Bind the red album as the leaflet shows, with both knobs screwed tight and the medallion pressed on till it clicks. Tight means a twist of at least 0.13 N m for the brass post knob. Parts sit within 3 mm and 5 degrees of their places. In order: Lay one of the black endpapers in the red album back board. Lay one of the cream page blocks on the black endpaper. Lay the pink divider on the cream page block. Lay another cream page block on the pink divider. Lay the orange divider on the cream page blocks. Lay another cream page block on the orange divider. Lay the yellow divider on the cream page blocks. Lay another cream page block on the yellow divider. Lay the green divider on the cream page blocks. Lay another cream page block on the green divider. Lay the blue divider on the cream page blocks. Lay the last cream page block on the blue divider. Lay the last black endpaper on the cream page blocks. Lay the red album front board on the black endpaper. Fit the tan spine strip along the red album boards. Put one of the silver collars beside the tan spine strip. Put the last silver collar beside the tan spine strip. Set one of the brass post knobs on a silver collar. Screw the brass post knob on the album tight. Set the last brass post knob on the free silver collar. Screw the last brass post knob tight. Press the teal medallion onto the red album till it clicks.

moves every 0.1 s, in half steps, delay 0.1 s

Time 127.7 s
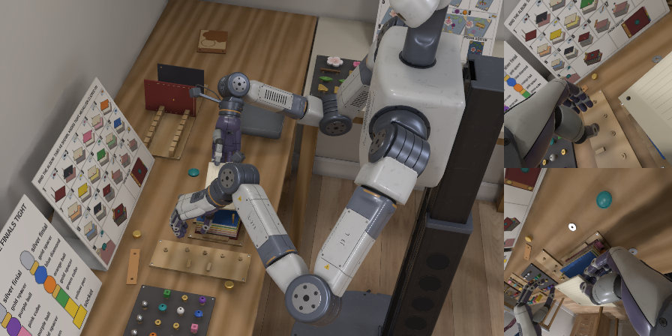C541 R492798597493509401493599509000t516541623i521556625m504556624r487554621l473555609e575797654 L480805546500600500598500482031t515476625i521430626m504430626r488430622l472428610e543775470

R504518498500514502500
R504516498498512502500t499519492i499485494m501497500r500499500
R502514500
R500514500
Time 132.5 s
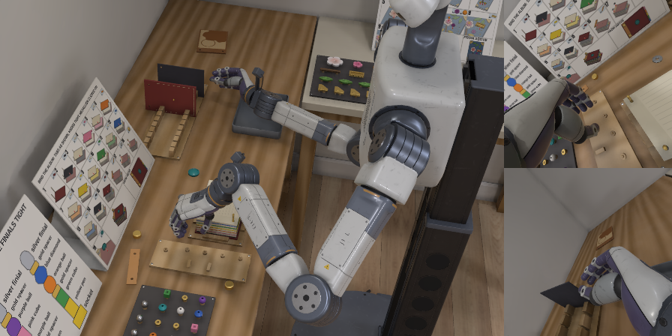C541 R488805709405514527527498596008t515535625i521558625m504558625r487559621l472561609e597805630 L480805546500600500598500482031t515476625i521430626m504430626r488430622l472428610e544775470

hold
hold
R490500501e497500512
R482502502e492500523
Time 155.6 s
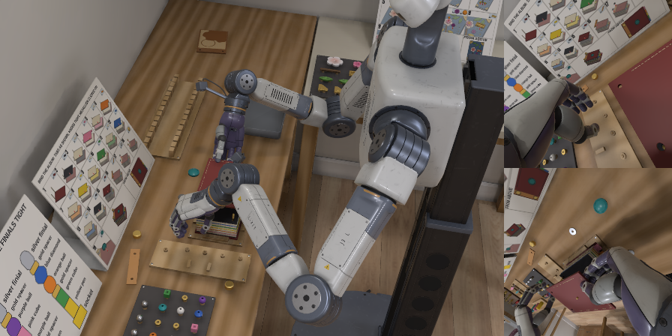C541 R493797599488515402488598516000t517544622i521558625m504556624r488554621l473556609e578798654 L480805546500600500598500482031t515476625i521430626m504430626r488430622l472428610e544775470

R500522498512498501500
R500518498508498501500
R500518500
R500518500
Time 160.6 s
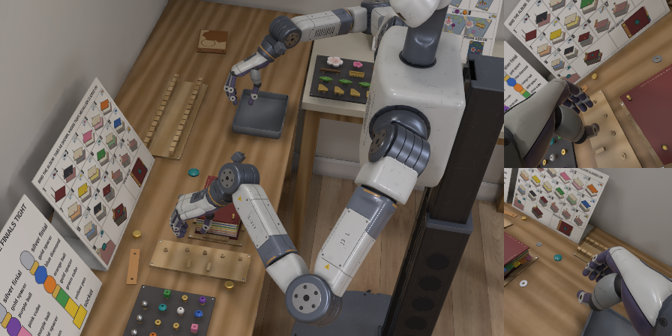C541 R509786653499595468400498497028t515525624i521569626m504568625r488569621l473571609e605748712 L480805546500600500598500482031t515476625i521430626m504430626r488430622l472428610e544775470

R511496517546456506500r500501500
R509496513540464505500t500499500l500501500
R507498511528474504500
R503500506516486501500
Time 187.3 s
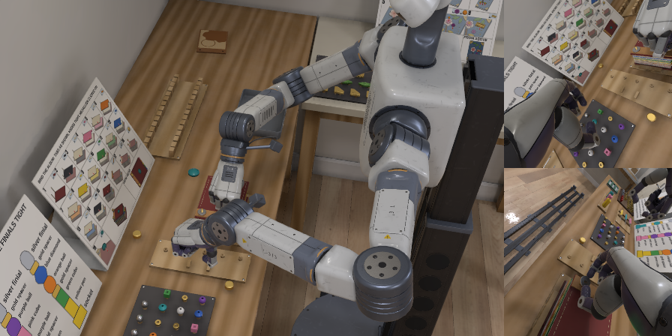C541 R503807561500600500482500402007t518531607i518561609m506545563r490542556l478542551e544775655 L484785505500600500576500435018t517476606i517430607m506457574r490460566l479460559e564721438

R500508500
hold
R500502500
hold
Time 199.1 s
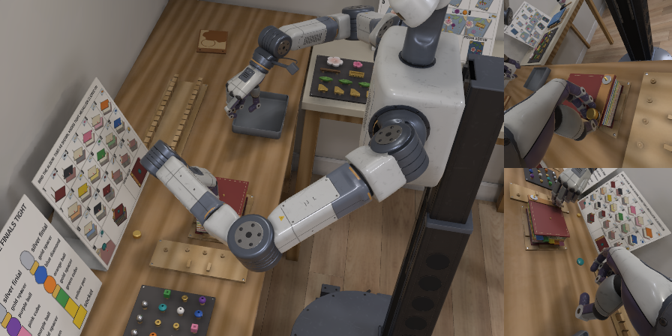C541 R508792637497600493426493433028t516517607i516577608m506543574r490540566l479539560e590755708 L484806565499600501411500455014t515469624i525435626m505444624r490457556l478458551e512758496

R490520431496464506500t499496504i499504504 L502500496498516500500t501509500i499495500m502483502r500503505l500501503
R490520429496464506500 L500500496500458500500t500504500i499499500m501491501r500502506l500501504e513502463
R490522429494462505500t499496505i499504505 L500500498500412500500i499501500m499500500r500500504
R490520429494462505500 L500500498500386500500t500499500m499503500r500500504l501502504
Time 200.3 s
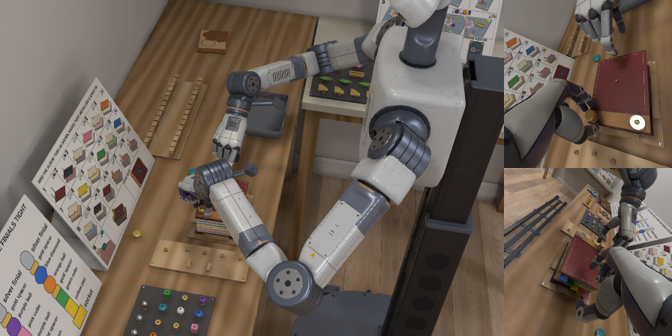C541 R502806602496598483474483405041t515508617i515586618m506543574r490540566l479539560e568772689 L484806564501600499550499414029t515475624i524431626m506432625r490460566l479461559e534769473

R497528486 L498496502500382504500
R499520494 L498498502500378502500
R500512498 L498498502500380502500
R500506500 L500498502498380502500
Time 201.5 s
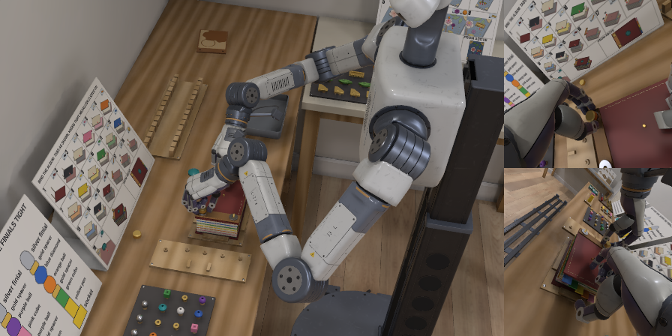C541 R502811599495598483474482405041t515508617i515586618m506543574r490540566l479539560e568775685 L484806564500600498597499478016t516471625i523439626m506439625r490460566l479461559e539784487

L500498500502618500500l501500497
L500498500502618498500t500488497i499508498m500506498r500500497
L500496500502618498500t500486496i499509498m500507498r500500497l501499498
L498496500504614498500t500481494i498511496m499509496l501500498
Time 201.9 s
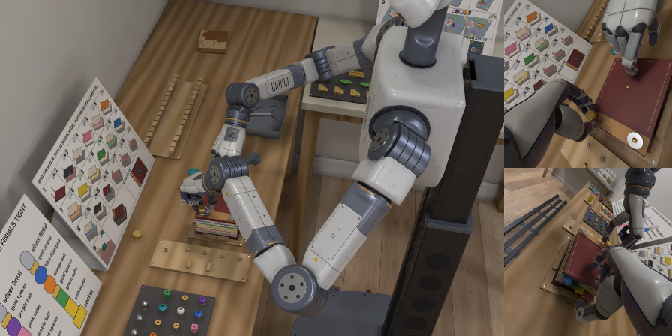C541 R502811599495598483474482405041t515508617i515586618m506543574r490540566l479539560e568775685 L484806564500600498561498421014t516469624i524440626m506440625r490460563l479461556e537774475

L498498500504614500500t500483495i498510497m499508497r500500497l500500498
L498498500504616500500t500489497i498508498m500506498r500500497l500500498
L498498500502620500500t500491498i499506498m501504499l500500498
L498498500500620498500t500494499i499506498m501503499r500499497l500499498
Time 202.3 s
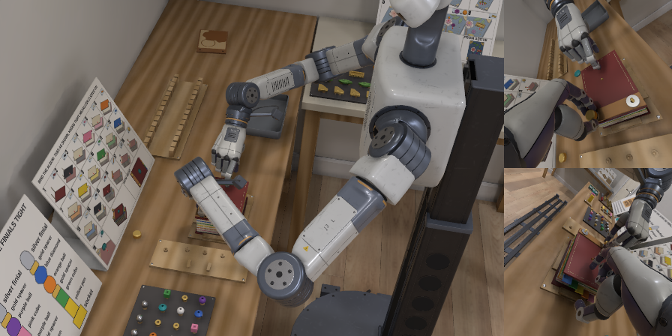C541 R502811599495598483474482405041t515508617i515586618m506543574r490540566l479539560e568775685 L484806564499600500480499402013t516469624i524440626m506440625r490460559l479460553e526766478

L498498500500620498500t499495499i499505498r500499498
L498498500500620500500t499497499m500502499r500498500l500499500
L498498500500622500500t499498499i499504499r500499501
L498498498500592500500t500499500i500502500m500501500e456468567
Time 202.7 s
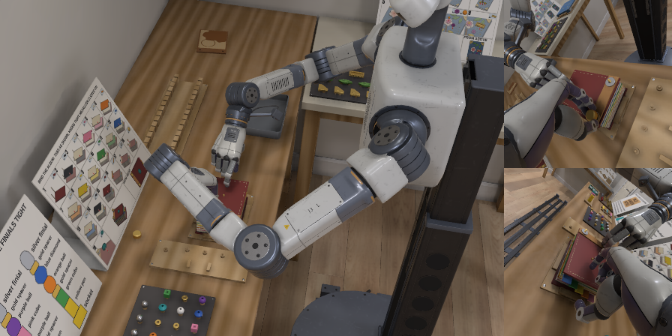C541 R502811599495598483474482405041t515508617i515586618m506543574r490540566l479539560e568775685 L484806565499600500421500438015t516470625i524440626m507440626r490459558l479459552e517763490

L498498498500544498500t500499500i501500500m500501500r500501499
L498500498500482500500t500502500i500498500m500498500r500501499
L498500498500428500500t500504500i499496500m500496500
L498500498500394500500t500508500i500491499m500492499r500500502l500501501
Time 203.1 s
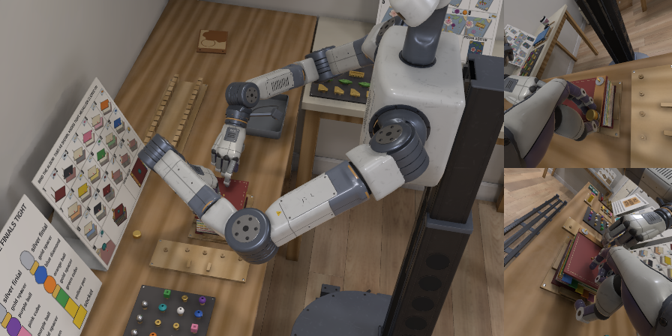C541 R502811599496598483474482405041t515508617i515586618m506543574r490540566l479539560e568775685 L484806565499600500411500454018t516471625i525438626m507438626r490459558l478459553e512759498

L500500500500382500500t499504500i499491499m500493499r500500504l500501504
L502500500500380500500i499495499m500496500r500501503e560514411
L502498502502380500500t499499500i499500500r500500502l500500503
L500498500502382500500i500502500m500501500r500500502
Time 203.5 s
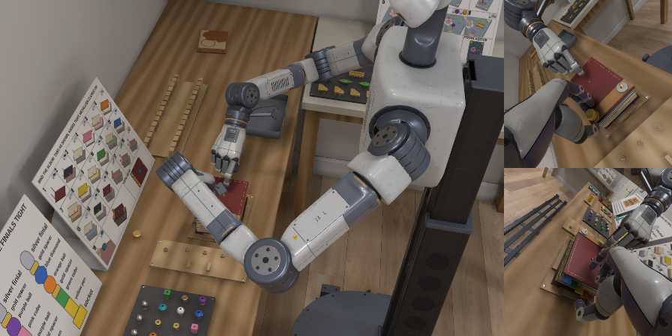C541 R502811599496598483474482405041t515508617i515586618m506543574r490540566l479539560e568775685 L484806564500600499469499405031t515476625i523429625m507431625r490460561l478460556e522764482

L502498502502386500500r500500502l500500502e558528457
L502500502502386502500r500500502e556542481
L502500502502386502500r500500502
L500498502500386502500r500500502l501500501
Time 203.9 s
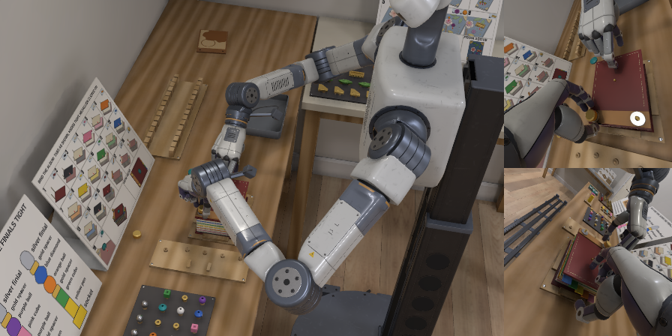C541 R502811599496598483474482405041t515508617i515586618m506543574r490540566l479539560e568775685 L484806564500600499544499410029t515475625i524431625m507432625r490460563l478460558e533768473

L498500502500382502500r500500502
L498498502500380502500
L498500502500380502500
L500498502498380502500
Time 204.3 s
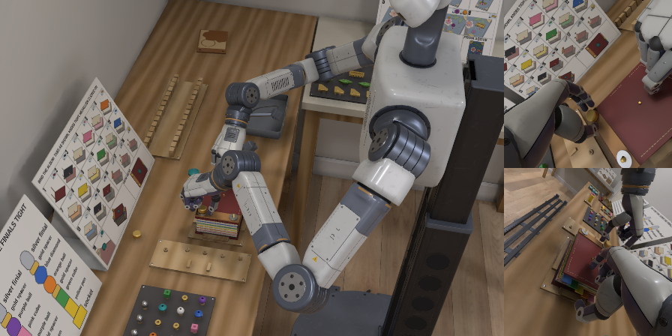C541 R502811599496598483474482405041t515508617i515586618m506543574r490540566l479539560e568775685 L484806564500600500595500468029t515475625i524431625m507432625r490460565l479460559e538779480

L500500502498380500500
L502500502498400500500t500494500i500505500m500505500
hold
L502500500496504500500t500494500i500505500m500505500
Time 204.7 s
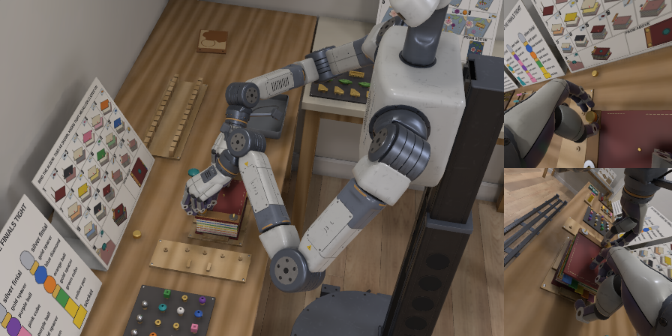C541 R502811599496598483474482405041t515508617i515586618m506543574r490540566l479539560e568775685 L484806565500600501592500538024t515473625i524434626m507434625r490460566l479460559e539789502

L500500498498560500500t500498500i500501500m500501500
L500500498498598500500t501492498i499503499m499503499r500500499e499464396
L500500498500616500500t501483494i499507498m499506497r500500497l500500497
L500500498500596500500t501476490i499510496m499510495
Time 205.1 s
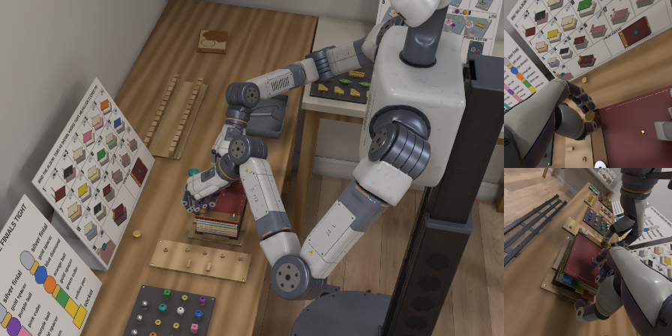C541 R502811599495598483474482405041t515508617i515586618m506543574r490540566l479539560e568775685 L484806565500600499600500497017t517470625i523438625m506438625r490460565l479460559e539787494

L496498498502554500500t500478491i499508497m500508496r500500497
L496498498502520500500t499478492i499509497m500510496r500500497l501499498
Ll501499498
Lr499500497l500499498
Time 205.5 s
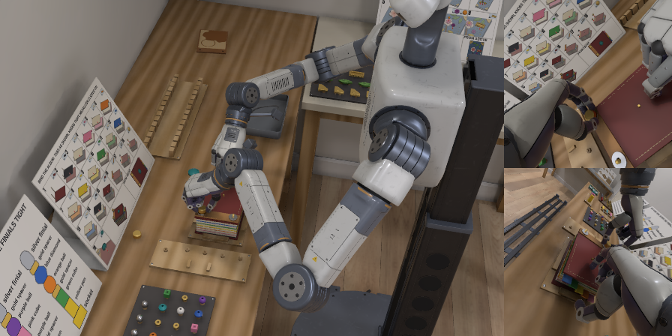C541 R502811599495598483474482405041t515508617i515586618m506543574r490540566l479539560e568775685 L484806565500600500593500464012t518467624i524440624m506439624r491460561l479460555e539781482

L496498498500504500500r499500497l500500498
L496498498500540500500t498480492m500509496l500500498
L496498498498584500500t498481493r500499498l500499498
L498498498500610500500t498482494i498507498m500508497l500499498
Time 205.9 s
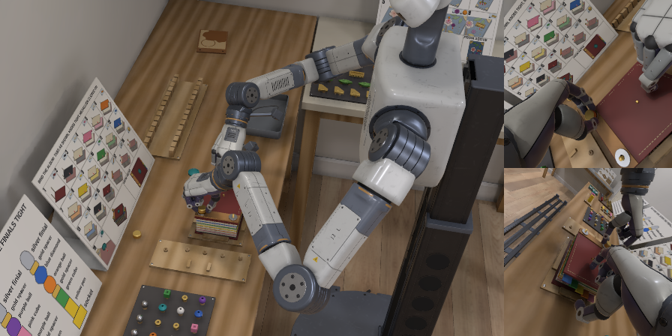C541 R502811599495598483474482405041t515508617i515586618m506543574r490540566l479539560e568775685 L484806565500600499586499449012t518467624i524440624m506439624r490460558l479459553e539779480

L498498498502616500500t498483494r500499499
L498498500502616500500r500499499e450424476
L496500500502616500500t498484495i499507498m499507497e438424497
L496500500502618500500t498485495i499506498r500499499
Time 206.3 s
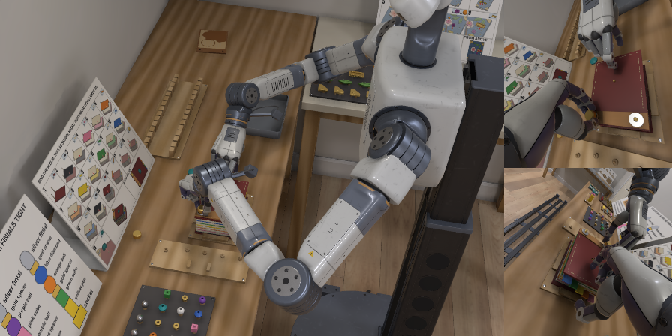C541 R502811599495598483474482405041t515508617i515586618m506543574r490540566l479539560e568775685 L484806564500600499527499404012t518467624i523440625m507439624r490458557l478458551e532767472

L496500500502618498500r500499499
L496500502502622498500t498486495
L496500502500622498500
L498498502500622500500
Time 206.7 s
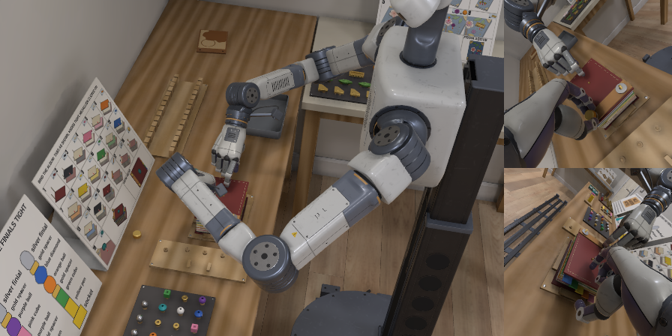C541 R502811599495598483474483405041t515508617i515586618m506543574r490540566l479539560e568775685 L484806564500600500450500413012t518467624i523439625m506439624r490458556l478458551e521760480

L498498504500620500500
L498498504500586500500t499494498i500503499m500503499
Lt500501500i500499500m500499500
L500498502500478500500t500502500i500497500m500497500e506498482
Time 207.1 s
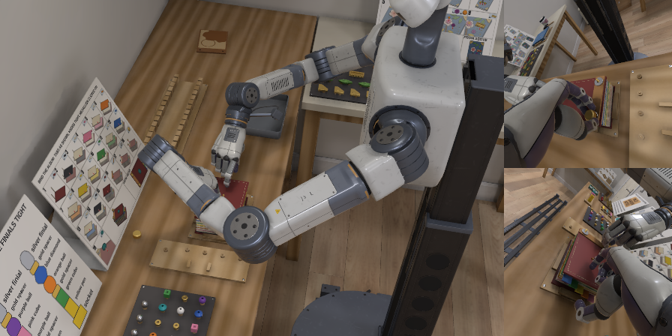C541 R502811599496598483474482405041t515508617i515586618m506543574r490540566l479539560e568775685 L484806564499600500407500462013t518467624i524439625m506438625r490458556l478458551e512757497

L500500502500426500500t499504500i500496500m500495500
L500500500500392500500t498506500i500494500m500495500r500502502l500501502
L502500500502382500500t497505500i500496500r500502506l500501503
R500500500 L502500500502382500500l501503504
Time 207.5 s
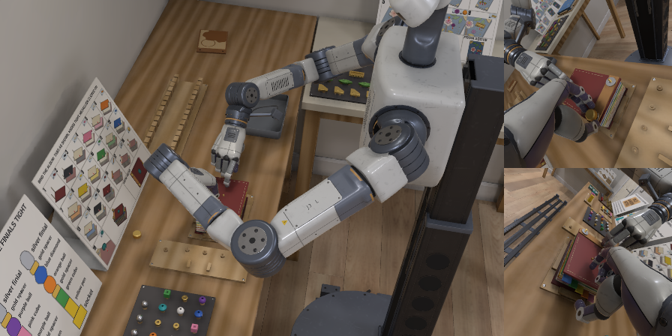C541 R502811599496598483474482405041t515508617i515586618m506543574r490540566l479539560e568775685 L484806564499600499444499417025t517473624i524433625m506433625r490459558l478459553e518760484

L502500500502380500500l501501505e557502417
L502498500502382500500m501499501r500500502l500500503e556510435
L502498502502386500500i500499501r500500502l500500503e565548465
L502500502502386500500r500500502e570580498
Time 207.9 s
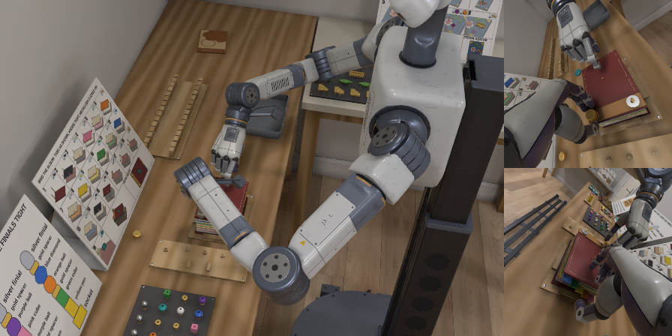C541 R502811599496598483474482405041t515508617i515586618m506543574r490540566l479539560e568775685 L484806564500600499510499401027t516474624i524432625m506432625r490460562l478460557e526760473

L500500502500386502500r500500502l500500502
L500500500500386502500r500500502e541568534
L498500502500382502500r500500502l500500501
L500502500500380502500
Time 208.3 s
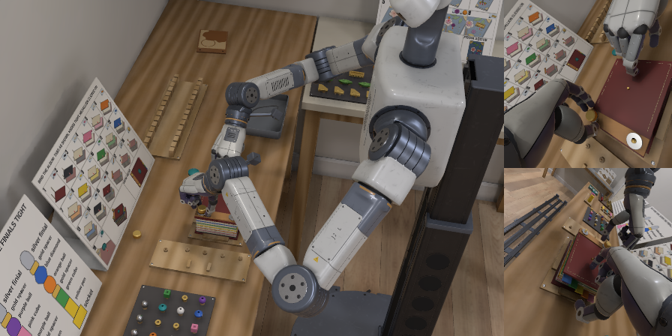C541 R502811599495598483474482405041t515508617i515586618m506543574r490540566l479539560e568775685 L484806564500600500575499434028t516474624i524431626m507431626r490460565l478460559e537774475

L498500502498378502500
L500500502498380500500
L500500502498378500500
L502500500498404500500t499496501i500506500m500506500e493528602
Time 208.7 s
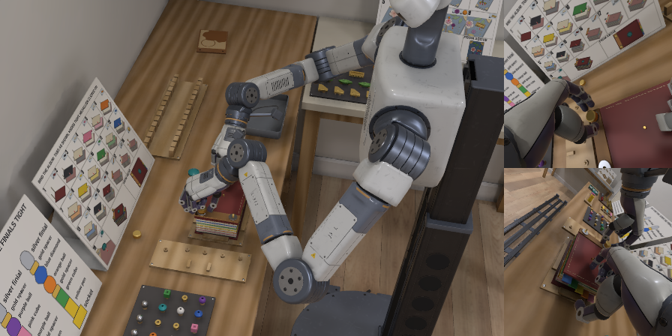C541 R502811599495598483474482405041t515508617i515586618m506543574r490540566l479539560e568775685 L484806564500600501600500509028t516474624i524431626m507431626r490460566l478461560e540787492

hold
L502500500496510500500t500495500i500507500m500506500
L500502498498568500500t500498499i500503499m500501499
L500502498498604500500t501492498i499504499m499503499r500500499l501500499
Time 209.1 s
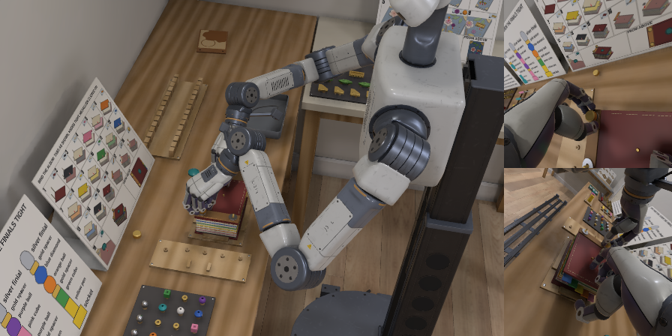C541 R502811599495598483474482405041t515508617i515586618m506543574r490540566l479539560e568775685 L484806565500600500595500531018t515471625i524438626m507438626r490460566l478461560e539790504

L500500498500618500500t501486496i499506498m499506498r500500497l501500497
L502500500500620500500t502479493i498509497m499509496e494438387
L500498498502620500500t501478492i499510496m500509496r500500497
L500498498502620500500i499511496m500510495r500500497l500500498
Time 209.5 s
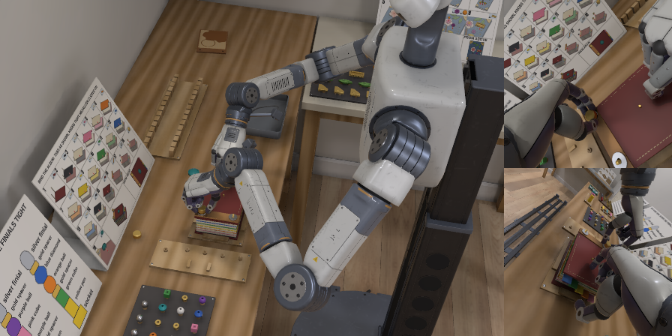C541 R502811599495598483474482405041t515508617i515586618m506543574r490540566l479539560e568775685 L484806565500600498590499455013t517468624i523440625m506439625r490460563l479461557e539782484

L498498500502616498500t500480493m500509496l501500498
L498498500502614498500t499481493i498510497r500500497l501499498
L500498500502612500500t499482494i498509497r500500497l500499498
L500498500502616500500t499484494i498508497m500508497l500500498e455478530
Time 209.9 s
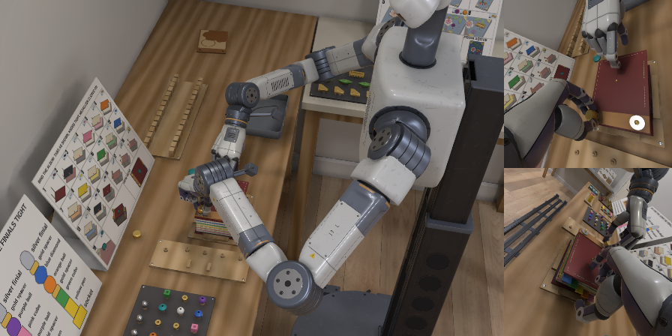C541 R502811599495598483474482405041t515508617i515586618m506543574r490540566l479539560e567775685 L484806564500600499533499406012t516467624i524441625m506440624r491460560l479460555e534769473

L498498500502618500500t500485495i498507497m500507497r500499497l500500498
L498498500502620498500t500487496i498507498m500507498l500499498
L500498500500622498500
L500498502500622498500r499499499
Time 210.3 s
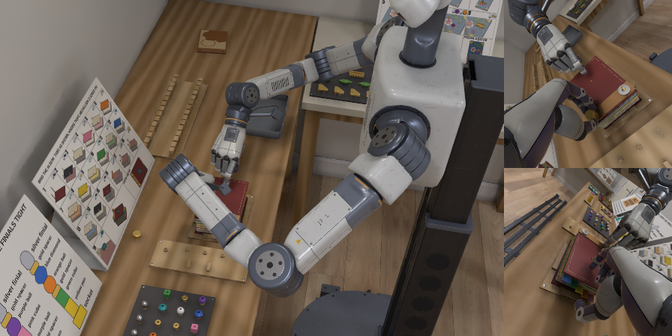C541 R502811599495598483474482405041t515508617i515586618m506543574r490540566l479539560e568775685 L484806564499600500457500410013t516467624i524440625m506439625r491459557l479459552e524766481

L500498502500622500500t500488496i498507498m500507497l500499499
L500498500500602500500t500492498i499504499m500504498r500499500
L500498500500560500500t500498500i500501500m500501500r501500500l500501500
L500498500498502500500t500501500i500498500m500498500l500501501
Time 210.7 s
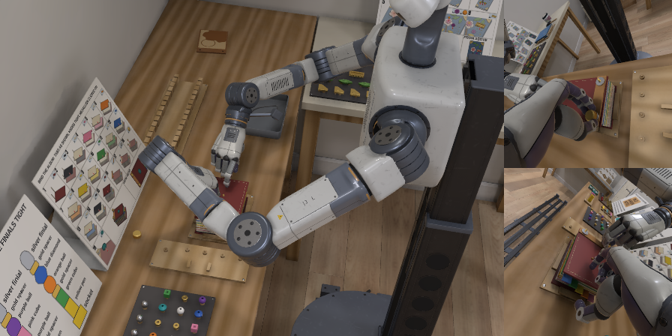C541 R502811599496598483474482405041t515508617i515586618m506543574r490540566l479539560e568775685 L484806564499600501408500462014t516468624i524440625m506439625r490458556l478458551e513761497

L500500500498442500500t500503500i500496500m500496500r500501500
L500500500500402500500t499506500i500492500m500493500r500501502l500500501e540520427
L500500500502384500500t499506500i500492500r500502503l500500502
L500498500502380500500t500503500i500495500r499501506l501501505
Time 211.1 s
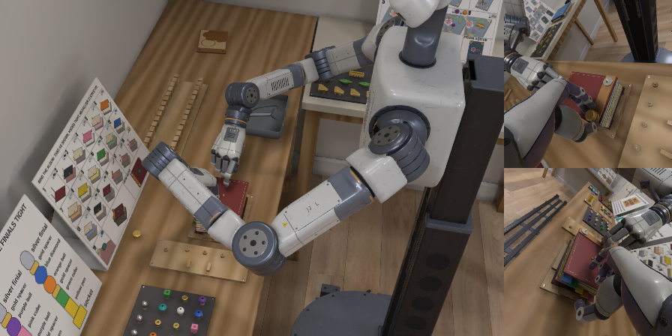C541 R502811599496598483474482405041t515508617i515586618m506543574r490540566l479539560e568775685 L484806564499600500430499429024t515473624i524434626m506433625r491459558l478459552e516763492

L502500500502380500500t500501500i500499500m500499500r499500504
L500500500502380500500l500500503
L502500500502384500500r500500502l500500502
L502498502502386500500r500500502e557536473
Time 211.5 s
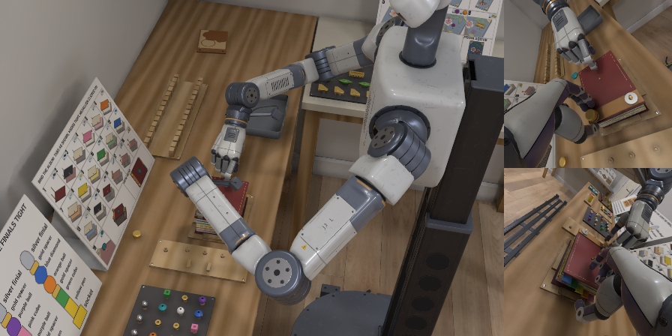C541 R502811599495598483474482405041t515508617i515586618m506543574r490540566l479539560e568775685 L484806564500600499502499400028t515475624i524431626m506431625r490460562l478460557e528766477

L502500502502386502500r500500502l500500502e554554499
L500500502500386502500r500500502l500500501
L500498502500384502500r500500502
L500498502500380502500l501501501
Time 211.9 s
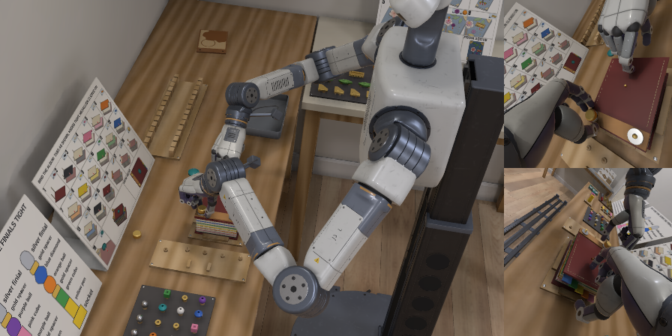C541 R502811599495598483474482405041t515508617i515586618m506543574r490540566l479539560e568775685 L484806564500600499577499436028t515475624i524432626m506431625r490460565l478460559e539777477

L498498502500380502500
L498500500500378500500
L500500500498380500500
L502500502498392500500t500495500i500506500m500505500
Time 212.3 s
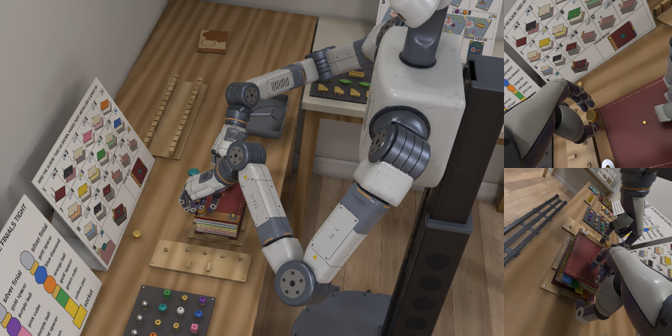C541 R502811599495598483474482405041t515508617i515586618m506543574r490540566l479539560e567775685 L484806564500600501600499501028t515475624i524432626m506431625r490460566l479461560e541787491

L502500502498432500500
L500500502496484500500t500495500i500506500m500505500
L500500498496544500500t500496500i500504500m500504500
L500500498498588500500t500497499i499502499m500502499e500470406
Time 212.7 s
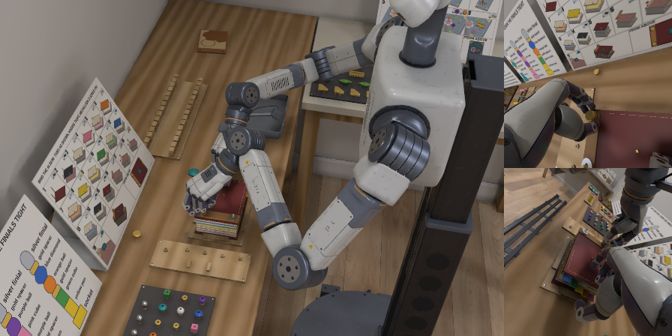C541 R502811599495598483474482405041t515508617i515586618m506543574r490540566l479539560e567775685 L484806565500600500594500535018t515470625i524438626m506437625r490460566l479461560e541792505

L500500498500610500500t501489497i499505498m500505498r500499498l500500498
L500500498502606500500t501481493i498509497m499508496r500500497
L500498498502570500500t500478492i499510497m499509496l501500497
Lr500500497
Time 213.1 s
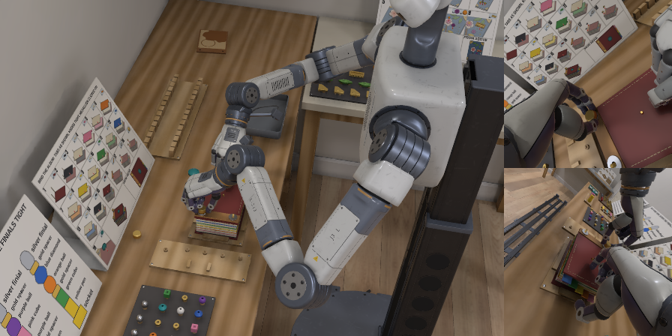C541 R502811599495598483474482405041t515508617i515586618m506543574r490540566l479539560e568775685 L484806565500600499595500470013t517468624i523440625m506439624r490460564l479461558e540785487

Lt500479492i498512496m500510496r500500497l501499497
Li498511496r500500497
Lt499480493i498510497m500508497r500500497l500500498
L498498498500528500500t498488496i499506498m500505498r500500497l500500498
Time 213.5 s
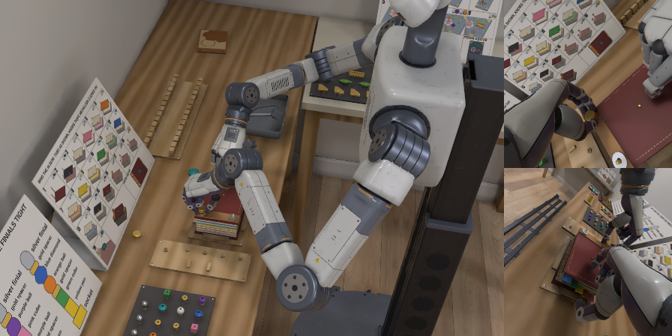C541 R502811599496598483474482405041t515508617i515586618m506543574r490540566l479539560e568775685 L484806565500600500593500464013t517468624i524440625m506440624r490460561l479460555e541783484

L498500500500572500500t498487496l500500498
L498500498500606500500r500499498l500499498
L500498498502614500500t499486496
L498498498502614500500
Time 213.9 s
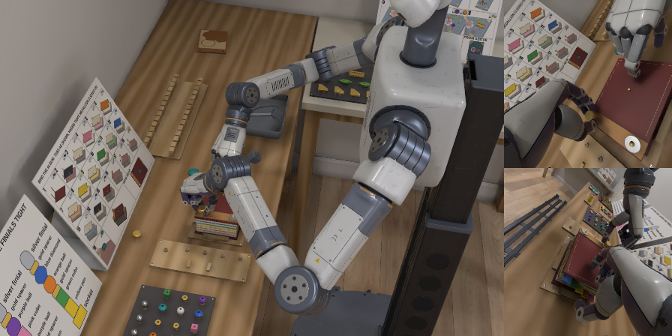C541 R502811599495598483474482405041t515508617i515586618m506543574r490540566l479539560e568775685 L484806565500600499565499424013t516468624i524440625m506439625r490460558l479460552e538777477

L498500498502616500500t499487496r499499499l500499499
L498500500500618500500
L498500500500618498500
L498500500500622498500r500499499
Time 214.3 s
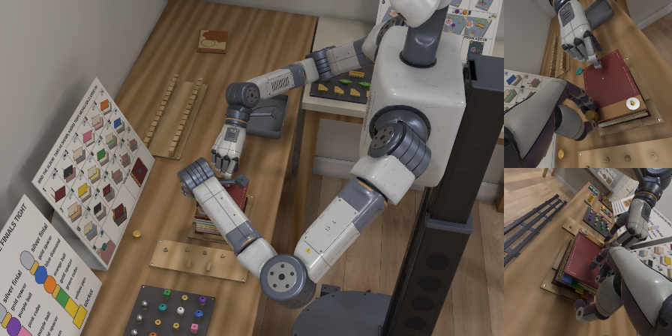C541 R502811599495598483474482405041t515508617i515586618m506543574r490540566l479539560e568775685 L484806564499600499495499400013t516468624i524440625m506439625r490459557l478459551e530768475

L498500500502624498500
L498500502500622498500
L500500502500622498500
L500498502500600500500t499493498i499504499m500504499e451468574
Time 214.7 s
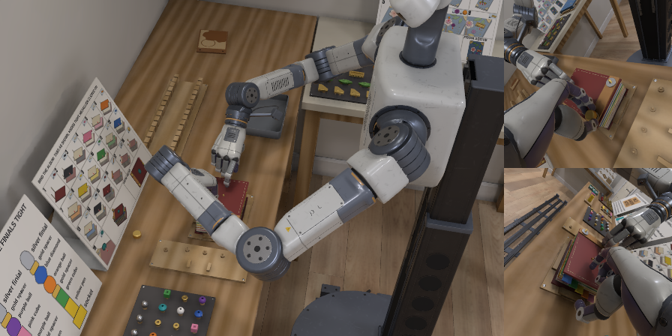C541 R502811599495598483474483405041t515508617i515586618m506543574r490540566l479539560e568775685 L484806564499600500424500435013t516468624i524440625m506439625r490458556l478459551e518764490

L500498502500554500500t500499500i500501500m500501500
L500498500498496500500t500502500i500498500m500498500
L500500500498440500500t500504500i500496500m500496500
L500502500500402500500t499505500i500493500m500494500r500501502l500501501
